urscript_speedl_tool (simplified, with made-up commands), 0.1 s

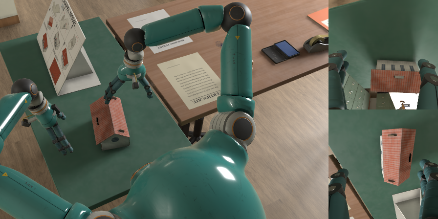R -79 947 901, -11 99 -4, -96 -12 -26, 126, tips 0 -76 145, 12 74 147, -12 74 147. L -290 1032 804, 34 94 9, -26 0 97, 126, tips 0 75 146, 12 -74 147, -12 -74 147. Base. Camera 1993, 3 75 67, 100 -5 0

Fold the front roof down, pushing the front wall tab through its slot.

halt
